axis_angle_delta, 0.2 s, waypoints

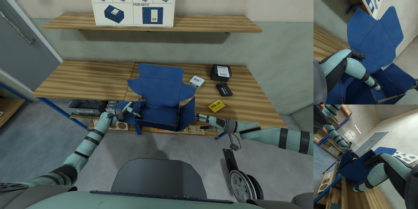R 355 -186 876, 24 61 -75, 26 71 66, 70, tips 13 -2 105, 18 80 105, 3 81 105. L 437 104 867, -16 -99 3, -98 15 -12, 81, tips 13 10 103, 18 -87 105, 4 -90 105. Base. Head 3 49. Camera 128 3 1363, 56 4 -83, 6 -100 -1

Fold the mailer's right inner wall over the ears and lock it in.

right position: 2.2 3.8 1.6; rotation: 0.54 -0.10 0.84 6.8; gripper: 7.0; thumb: 0.0 0.0 0.0; index: 0.0 0.1 0.0; middle: 0.0 0.1 0.0
left position: 0.0 0.0 -0.3; rotation: -0.33 0.94 -0.08 0.8; thumb: -0.3 0.0 -0.1; index: 0.0 -0.1 0.0; middle: -0.4 0.1 0.0
base: 0.0 0.0 0.0
